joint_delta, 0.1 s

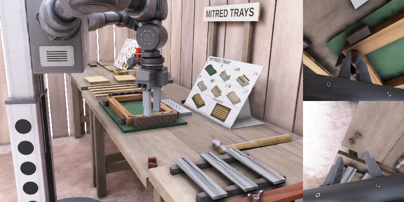R joints 125 71 -126 135 -81 5 9, 349 -430 187, 0 0 -100, 61 79 0, 45. L joints 97 44 -121 118 -71 -3 131, 407 330 71, -12 7 -99, -52 -86 0, 12. Torso joints 713. Base. Camera 236 -1248 434, 13 96 -26, 99 -13 0

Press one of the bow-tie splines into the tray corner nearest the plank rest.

R500500500500500500499500 L497500500499502496500489
